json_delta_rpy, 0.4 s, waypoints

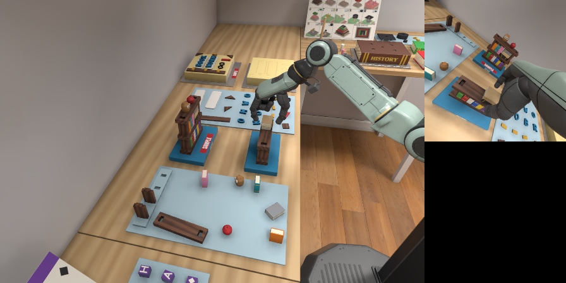R 484 -268 139, 1 0 -100, 99 -16 1, 35, tips 20 18 148, 20 93 150, 8 52 89, -13 48 80. Camera 582 487 690, 9 -75 -66, -100 -9 -3

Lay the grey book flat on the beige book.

{"arm": {"position": {"x": -0.1, "y": 3.1, "z": 16.5}, "rotation": {"roll": 0.0, "pitch": 0.0, "yaw": 0.5}, "thumb": {"thumb_x": 0.0, "thumb_y": 0.1, "thumb_z": 0.0}, "index": {"index_x": 0.2, "index_y": -0.1, "index_z": 0.0}, "middle": {"middle_x": -0.3, "middle_y": 0.0, "middle_z": -0.4}, "ring": {"ring_x": 0.0, "ring_y": 0.0, "ring_z": 0.1}}}
